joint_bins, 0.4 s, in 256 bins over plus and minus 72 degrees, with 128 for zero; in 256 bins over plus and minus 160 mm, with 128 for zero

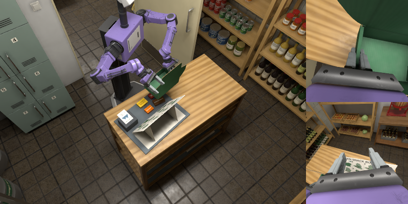R joints 131 75 83 91 62 83 -7, 592 -457 1366, 82 0 -57, 0 -100 0, 70. L joints 103 5 83 84 55 87 39, 538 -108 1087, 41 -14 -90, -32 -95 0, 13. Torso joints 817. Base. Camera 980 -1237 2583, -26 46 -85, 89 46 -2

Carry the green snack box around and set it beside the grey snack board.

128 131 122 151 103 141 170 217 119 151 122 143 123 115 126 22 128 128 128 128
